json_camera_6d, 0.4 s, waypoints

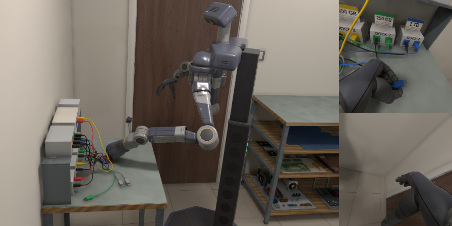R -20 -111 2238, -8 93 36, -95 -18 26, 96, tips 15 -12 123, 21 106 124, 4 106 125, -13 107 122, -28 104 102. L -278 194 1720, -20 39 90, 93 -22 30, 10, tips 15 -29 124, 15 -64 125, 7 -43 74, -10 -40 66, -21 -39 59. Base. Camera 834, 8 -93 -36
{"right": {"position": [-0.020, -0.111, 2.238], "rotation": [-0.302, 0.319, -0.898, -0.950, -0.177, 0.257], "gripper": 0.096, "thumb": [0.015, -0.012, 0.123], "index": [0.021, 0.106, 0.124], "middle": [0.004, 0.106, 0.125], "ring": [-0.013, 0.107, 0.122], "little": [-0.028, 0.104, 0.102]}, "left": {"position": [-0.278, 0.194, 1.720], "rotation": [-0.314, -0.894, 0.319, 0.928, -0.218, 0.302], "gripper": 0.010, "thumb": [0.015, -0.029, 0.124], "index": [0.015, -0.064, 0.125], "middle": [0.007, -0.043, 0.074], "ring": [-0.010, -0.040, 0.066], "little": [-0.021, -0.039, 0.059]}, "base": [0.000, 0.000, 0.000]}

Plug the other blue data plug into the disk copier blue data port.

{"right": {"position": [-0.020, -0.111, 2.238], "rotation": [-0.302, 0.319, -0.898, -0.950, -0.178, 0.256], "gripper": 0.096, "thumb": [0.015, -0.012, 0.123], "index": [0.021, 0.106, 0.124], "middle": [0.004, 0.106, 0.125], "ring": [-0.013, 0.107, 0.122], "little": [-0.028, 0.104, 0.102]}, "left": {"position": [-0.278, 0.196, 1.720], "rotation": [-0.317, -0.893, 0.320, 0.927, -0.221, 0.302], "gripper": 0.003, "thumb": [0.014, -0.032, 0.124], "index": [0.016, -0.056, 0.126], "middle": [0.006, -0.043, 0.074], "ring": [-0.010, -0.040, 0.066], "little": [-0.021, -0.039, 0.059]}, "base": [0.000, 0.000, 0.000]}
